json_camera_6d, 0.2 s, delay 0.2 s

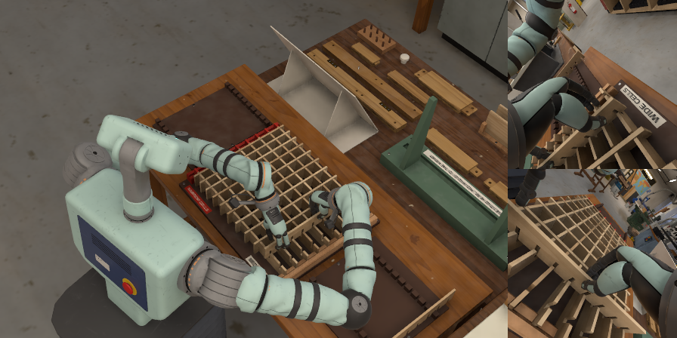R 177 127 1817, -3 62 78, -62 -63 47, 2, tips 12 32 104, 17 47 105, 3 47 106. L 57 195 1754, 0 62 78, -60 -62 50, 20, tips 13 -23 105, 18 -55 105, 3 -56 105. Base. Camera 1585, 0 -62 -78
{"right": {"position": [0.177, 0.127, 1.817], "rotation": [-0.786, 0.469, -0.403, -0.617, -0.627, 0.475], "gripper": 0.002, "thumb": [0.012, 0.032, 0.104], "index": [0.017, 0.047, 0.105], "middle": [0.003, 0.047, 0.106]}, "left": {"position": [0.057, 0.195, 1.754], "rotation": [-0.798, 0.470, -0.376, -0.602, -0.623, 0.499], "gripper": 0.020, "thumb": [0.013, -0.023, 0.105], "index": [0.018, -0.055, 0.105], "middle": [0.003, -0.056, 0.105]}, "base": [0.000, 0.000, 0.000]}

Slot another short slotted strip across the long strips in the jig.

{"right": {"position": [0.177, 0.130, 1.819], "rotation": [-0.786, 0.469, -0.403, -0.617, -0.627, 0.475], "gripper": 0.000, "thumb": [0.013, 0.043, 0.101], "index": [0.017, 0.040, 0.103], "middle": [0.004, 0.043, 0.104]}, "left": {"position": [0.057, 0.200, 1.762], "rotation": [-0.798, 0.471, -0.375, -0.602, -0.623, 0.499], "gripper": 0.004, "thumb": [0.013, -0.032, 0.105], "index": [0.018, -0.048, 0.105], "middle": [0.003, -0.048, 0.105]}, "base": [0.000, 0.000, 0.000]}
